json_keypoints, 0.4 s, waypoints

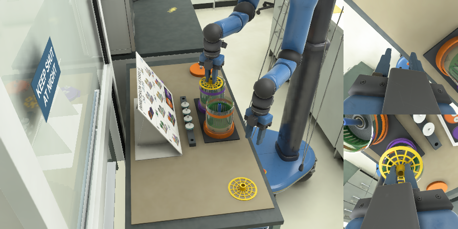R 442 239 180, 0 0 -100, 82 -57 0, 21. L 322 523 76, 10 12 -99, 57 -82 -4, 44. Base. Camera 698 1459 1026, -5 -77 -64, -99 10 -5
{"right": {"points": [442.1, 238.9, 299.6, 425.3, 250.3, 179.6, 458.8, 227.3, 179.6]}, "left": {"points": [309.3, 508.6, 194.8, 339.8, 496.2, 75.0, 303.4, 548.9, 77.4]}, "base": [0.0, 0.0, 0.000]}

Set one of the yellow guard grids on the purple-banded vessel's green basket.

{"right": {"points": [440.2, 234.6, 300.6, 431.9, 240.3, 180.6, 448.4, 228.9, 180.6]}, "left": {"points": [309.4, 508.3, 194.9, 339.9, 495.9, 75.2, 303.6, 548.6, 77.6]}}
